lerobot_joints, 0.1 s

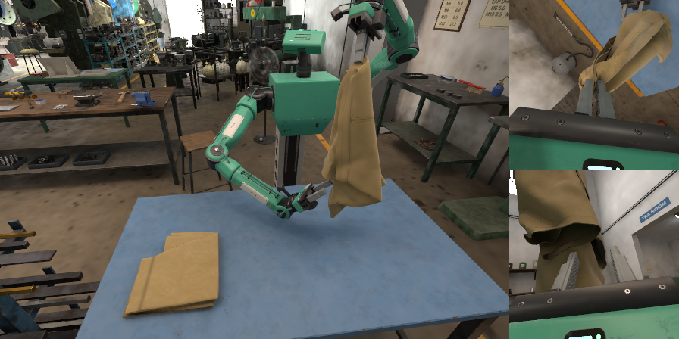R joints 64 33 -91 81 69 66 1, 702 -82 1050, 41 53 74, 79 -61 -1, 47. L joints 132 7 -87 55 -74 90 -94, 664 -28 1448, 49 -22 -85, -43 78 -45, 6. Torso joints 615. Base. Camera 1361 -388 1564, -84 8 -54, 11 99 -1
{"right_j1.pos": 63.9, "right_j2.pos": 33.4, "right_j3.pos": -91.2, "right_j4.pos": 81.4, "right_j5.pos": 69.3, "right_j6.pos": 66.0, "right_j7.pos": 1.1, "right_grip.pos": 43, "left_j1.pos": 131.7, "left_j2.pos": 7.0, "left_j3.pos": -87.4, "left_j4.pos": 54.7, "left_j5.pos": -74.4, "left_j6.pos": 90.2, "left_j7.pos": -94.0, "left_grip.pos": 6, "t1.pos": 614.7, "forward.pos": 0.0, "left.pos": 0.0, "turn_left.pos": 0.0}

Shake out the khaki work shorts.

{"right_j1.pos": 63.9, "right_j2.pos": 33.4, "right_j3.pos": -91.3, "right_j4.pos": 81.4, "right_j5.pos": 69.3, "right_j6.pos": 66.0, "right_j7.pos": 1.1, "right_grip.pos": 43, "left_j1.pos": 131.8, "left_j2.pos": 7.1, "left_j3.pos": -87.4, "left_j4.pos": 54.8, "left_j5.pos": -74.5, "left_j6.pos": 90.1, "left_j7.pos": -94.1, "left_grip.pos": 5, "t1.pos": 614.8, "forward.pos": -0.1, "left.pos": -0.1, "turn_left.pos": 0.0}
